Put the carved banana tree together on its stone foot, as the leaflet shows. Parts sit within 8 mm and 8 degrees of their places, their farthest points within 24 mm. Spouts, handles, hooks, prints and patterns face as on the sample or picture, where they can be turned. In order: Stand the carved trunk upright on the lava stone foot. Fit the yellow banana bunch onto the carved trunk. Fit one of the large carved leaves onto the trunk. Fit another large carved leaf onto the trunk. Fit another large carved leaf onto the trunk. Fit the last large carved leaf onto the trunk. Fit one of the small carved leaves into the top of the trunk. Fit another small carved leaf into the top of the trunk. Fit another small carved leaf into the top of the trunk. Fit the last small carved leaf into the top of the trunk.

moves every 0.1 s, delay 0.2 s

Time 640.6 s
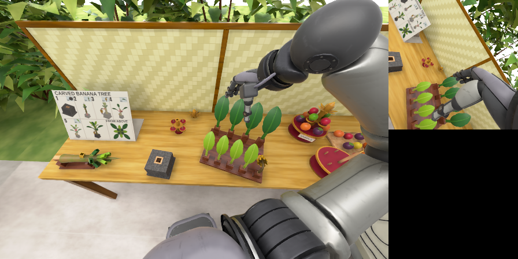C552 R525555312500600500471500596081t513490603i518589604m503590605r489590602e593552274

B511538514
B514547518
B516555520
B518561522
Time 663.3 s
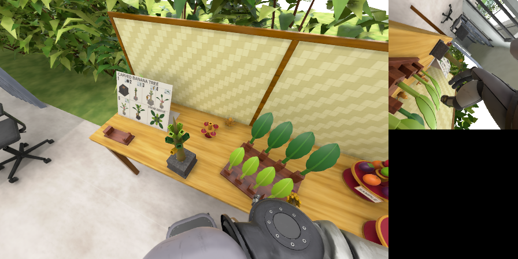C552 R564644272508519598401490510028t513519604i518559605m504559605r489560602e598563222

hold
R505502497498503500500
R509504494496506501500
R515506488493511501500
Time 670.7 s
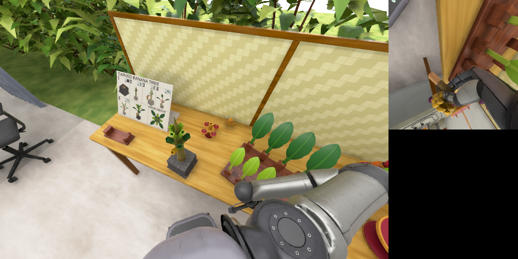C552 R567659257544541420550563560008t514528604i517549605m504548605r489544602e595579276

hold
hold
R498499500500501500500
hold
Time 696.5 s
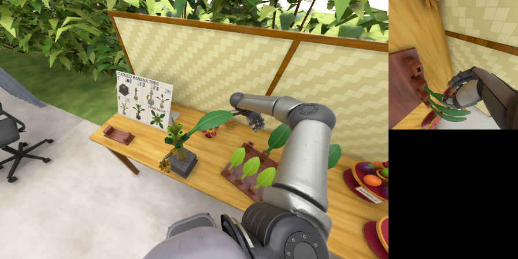C552 R581631352546561436567524570025t513520605i517558605m503558606r489558602e571561302

R512508489
R505504493
hold
hold
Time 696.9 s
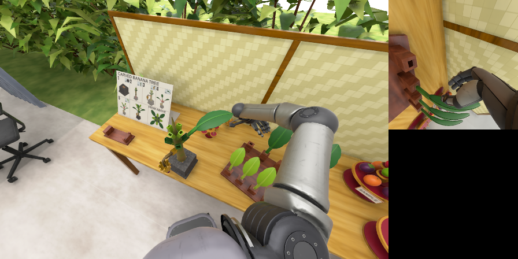C552 R587635348554557438566518573025t513520605i517558605m503558606r489558602e573562301

hold
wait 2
R505503492500499499500
R512507484
R518512475
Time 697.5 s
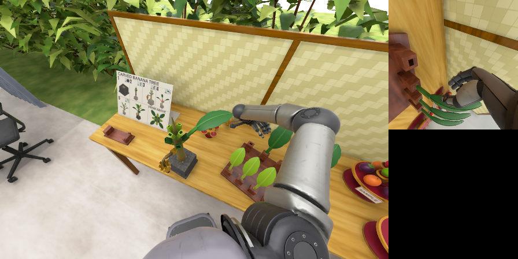C552 R588636348554557438566518573025t513520605i517558605m503558606r489558602e574562300

R521514471500499500500t499506500i500496500m500495500r500496500
R519514472t499507500i500495500m500494500r500495500
R516512477t500507500i500495500m500494500r500495500
R510508484t500506500i500495500m500494500r500495500
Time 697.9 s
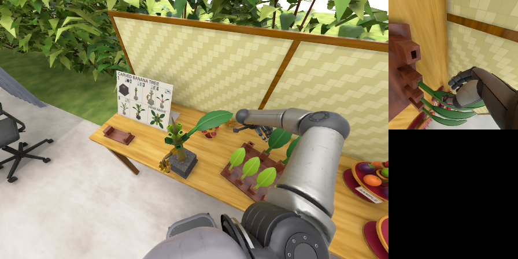C552 R594639341555556438565518574020t513523605i517556605m503555606r489556602e581563295

Rt500506500i500495500m500494500r500495500
Rt500506500i500495500m500494500r500495500
Rt500506500i500495500m500494500r500495500
Rt500501499i500495500m500499499r500495500
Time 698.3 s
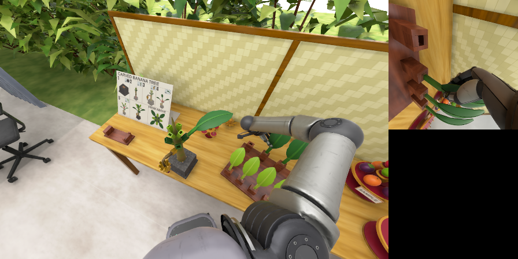C552 R597642336555556438565518574007t513530605i517551605m503549606r489551602e583564293

Ri500494500r500494500
Rt501510497i500498499m500496498r501499499
Rt501512497i500498498r501498499
R499494500t501511498m500496499
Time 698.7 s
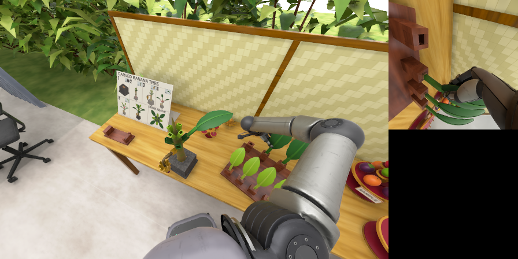C552 R597642336555556438565518574005t512529605i518546606m503547606r489546603e583564293

R499488500r500499500e506498493
R499480500e509498490
R500476500t500510497e510496488
R500473500
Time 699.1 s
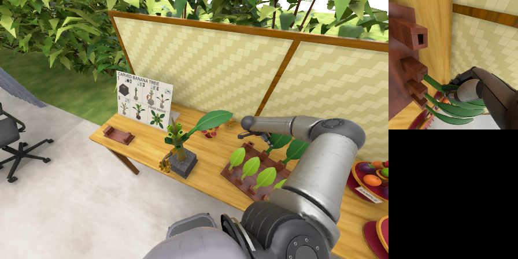C552 R597640336555556439564518574003t513531606i518547605m503546606r489546603e585563291

R500474500
R499481499
hold
hold
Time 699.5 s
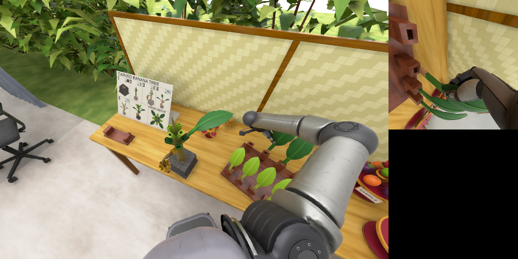C552 R597634336555556439564518574003t513531606i518548605m503546606r489546603e587562289

hold
hold
R497489501501501501500
R494477503503502502500t499508498r500498499
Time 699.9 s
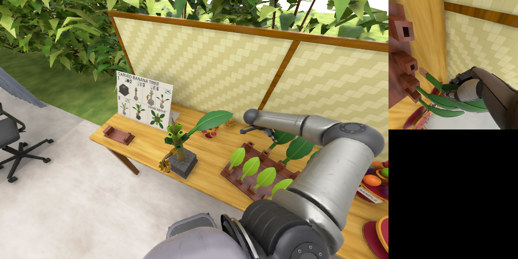C552 R597631336555556438565518574003t513531606i518548605m503546606r489546603e588562288

R486463508508504504500t499507498i500497499
R478454511512506506500
R471451515515509509500
R466452517517511511500r501500500
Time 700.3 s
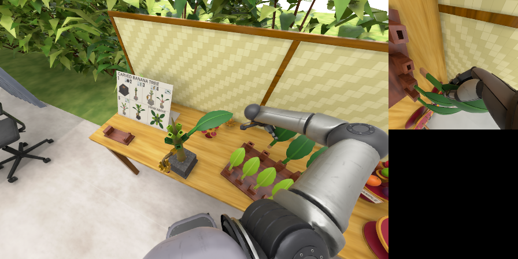C552 R594622338551562440567515573003t513531606i518548605m503546606r489545602e589560286

R464455518518513512500
R462458518519514512500
R462461518518515512500
R461464517518516512500e486480508
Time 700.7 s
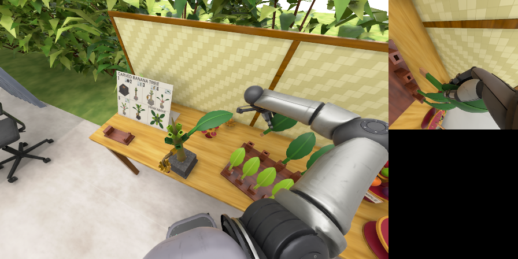C552 R583609344535578449574511566003t513531606i518548605m503546606r490545602e587555286

R460466516517516512500r499500500e483474507
R459467515517516512500e482474507
R459469513516517512500e483477506
R459470512515517513500i499498500r500499500e484481506
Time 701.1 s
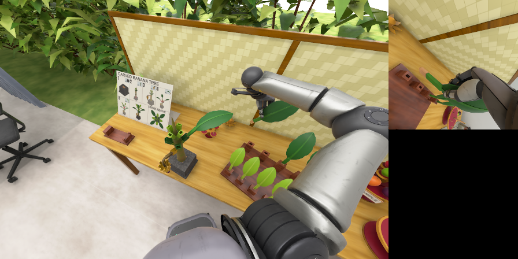C552 R570598350516591460583510555003t513531606i518548605m503546606r489546602e582548288

R458472511515518513500e482480505
R457472510515518512500e481480505
R456473509514519512500e481482505
R455474508514519512500
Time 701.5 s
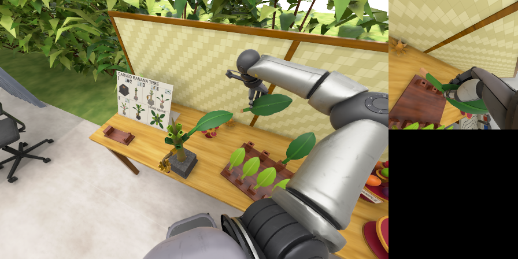C552 R556589354496597475591514540003t513531606i517548606m503546606r489545603e577541290

R455476506513519512500
R455478505513519512500
R454479503512520512500
R453480502512520513500
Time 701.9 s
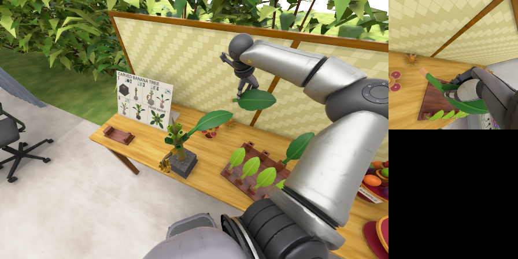C552 R542582357480598492595521523003t513531606i517548606m503546606r489545603e571537292

R452482500511520513500
R452483499511520513500
R452485498511521512500
R453486497510521512500
